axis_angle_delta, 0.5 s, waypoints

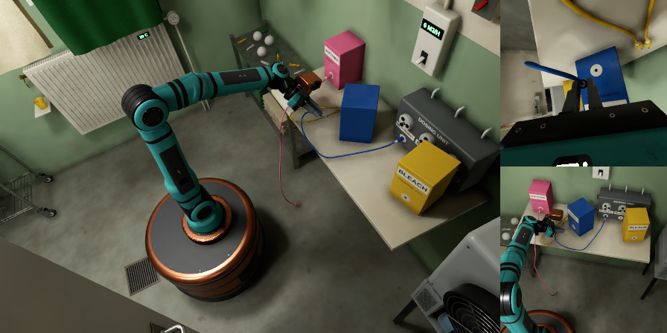R 671 131 898, 59 -56 -58, 69 73 0, 14. Base. Camera 434 -787 1888, -6 59 -80, 97 -15 -19

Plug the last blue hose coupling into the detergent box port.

position: 4.7 -0.7 -4.1; rotation: -0.16 -0.16 -0.97 11.4; gripper: 0.0
base: 0.0 0.0 0.0
